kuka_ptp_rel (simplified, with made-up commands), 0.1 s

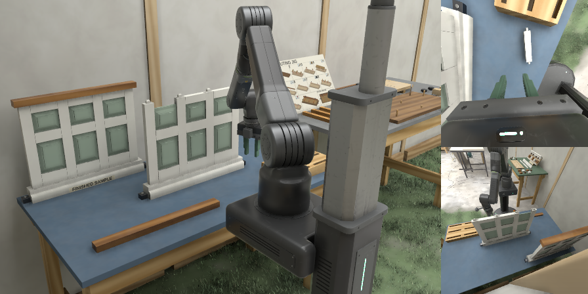R joints 26 56 83 -1 41 47, 511 -295 157, 1 -2 -100, -95 -31 0, 35. Torso joints 519. Base. Camera -674 817 821, 73 -58 -37, -63 -78 0

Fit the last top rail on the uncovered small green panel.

PTP_REL {A1 1.89, A2 2.03, A3 -1.36, A4 0.45, A5 -0.48, A6 -2.91}
